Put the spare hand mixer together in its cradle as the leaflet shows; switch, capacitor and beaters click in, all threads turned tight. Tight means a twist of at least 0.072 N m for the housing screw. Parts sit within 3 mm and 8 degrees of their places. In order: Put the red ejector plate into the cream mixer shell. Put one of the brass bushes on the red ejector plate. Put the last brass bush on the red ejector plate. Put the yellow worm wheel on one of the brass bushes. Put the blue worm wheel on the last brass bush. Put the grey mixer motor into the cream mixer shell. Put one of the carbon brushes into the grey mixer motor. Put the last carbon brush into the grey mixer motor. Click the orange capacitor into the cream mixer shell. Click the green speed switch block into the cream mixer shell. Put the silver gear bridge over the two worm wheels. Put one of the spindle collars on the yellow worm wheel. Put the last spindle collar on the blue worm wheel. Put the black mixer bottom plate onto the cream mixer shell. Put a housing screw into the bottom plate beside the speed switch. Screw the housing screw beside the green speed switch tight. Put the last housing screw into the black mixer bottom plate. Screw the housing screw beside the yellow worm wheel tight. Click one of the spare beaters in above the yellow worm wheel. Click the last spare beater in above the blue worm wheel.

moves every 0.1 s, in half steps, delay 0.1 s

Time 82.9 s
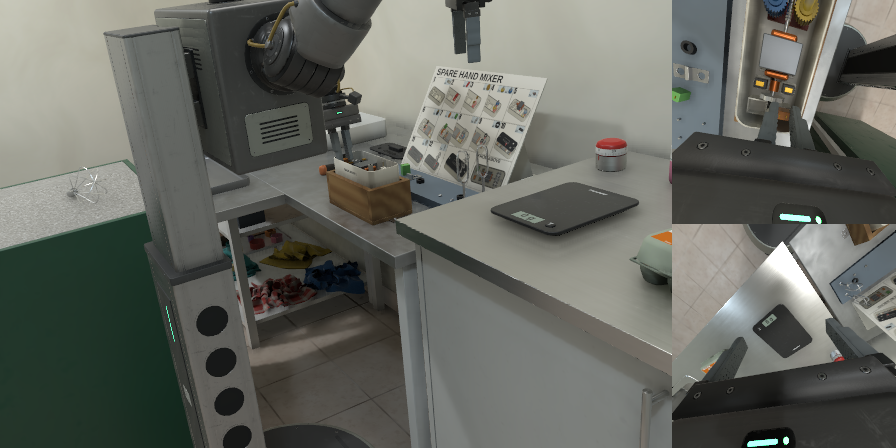C521 R555551549500600500498500600110e547469486 L494619649510598481412500452017e465521711

L500490500
L497464499
L509450507503490501500
L529462523507472506500
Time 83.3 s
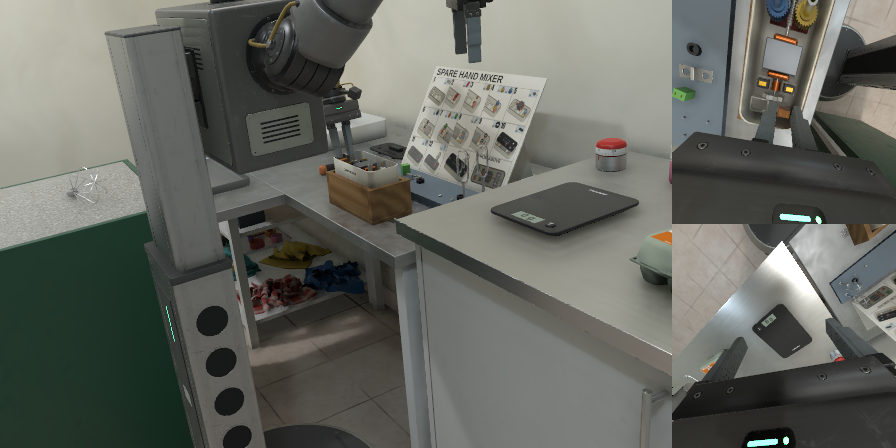C521 R555551549500600500498500600110e547469486 L495615650510598481412500452021e464519711

L550482538510454509508
L566496551512440513500e537472474
L571506557514432514500e548480469
L571512557512430514500e552492468
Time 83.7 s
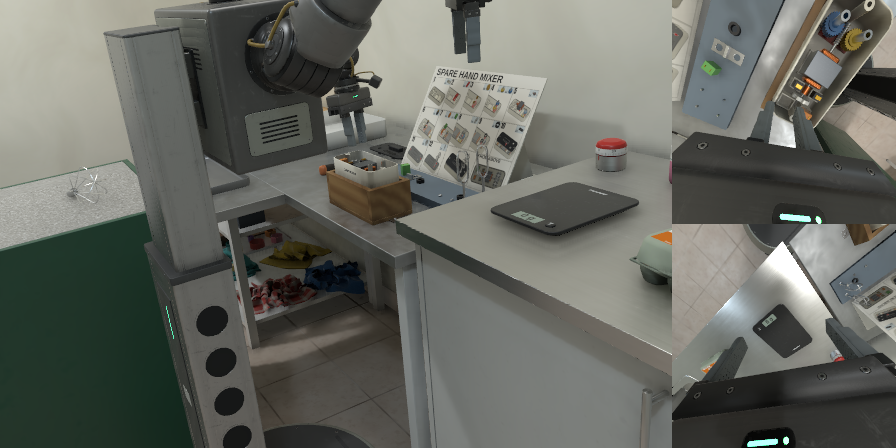C521 R555551549500600500498500600110e547469486 L505612658508599491434499425029e467512708

L566520555511432515500
L568528554509432516500
L568536554505432517500
L570544554503430518500
